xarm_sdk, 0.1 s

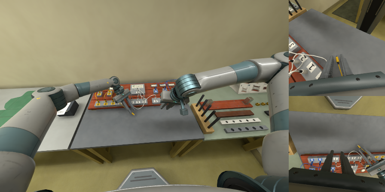R 483 -159 203, 32 11 -94, 9 98 15, 26. L 580 57 50, -43 -44 -79, -72 70 1, 26. Base. Camera 137 -7 682, 68 -5 -73, -8 -100 0
right.set_servo_cartesian([483.1, -159.0, 203.4, 170.8, 17.9, 171.8])
right.set_gripper_position(174)
left.set_servo_cartesian([580.1, 57.4, 50.5, 179.6, -38.0, -134.0])
left.set_gripper_position(173)
base.move(0.0, 0.0, 0.0)

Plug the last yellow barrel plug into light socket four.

right.set_servo_cartesian([459.2, -235.6, 217.9, 172.4, 12.5, 167.7])
left.set_servo_cartesian([582.1, 56.1, 49.6, 179.9, -37.9, -133.9])
base.move(0.0, -0.1, 0.0)
